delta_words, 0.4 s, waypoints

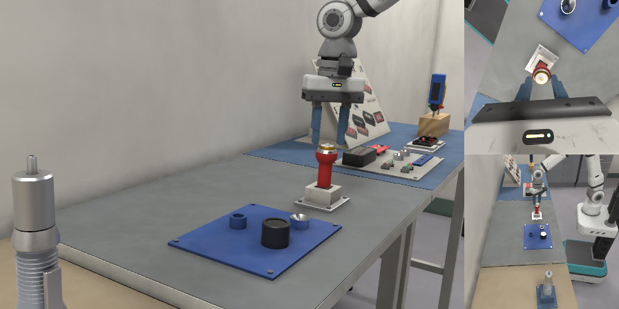R 197 185 954, -1 100 0, -100 -1 -8, 39. Camera 1121, 1 23 97, 100 -4 0

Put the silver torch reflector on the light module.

R left 11 up 23 near 26 ccw 17 open 9
